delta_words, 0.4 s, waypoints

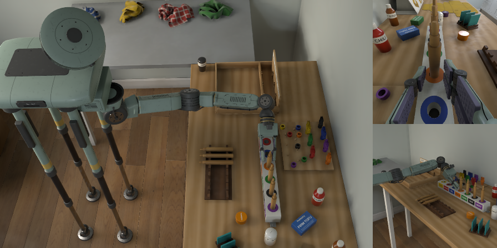R 249 1592 1102, -3 48 -88, -100 0 4, 32. Base. Camera 1680, -5 77 63, 100 7 0

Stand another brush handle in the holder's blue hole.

R left 26 up 12 away 21 tipaway 7 cw 7 tipright 7 close 7 B500500500
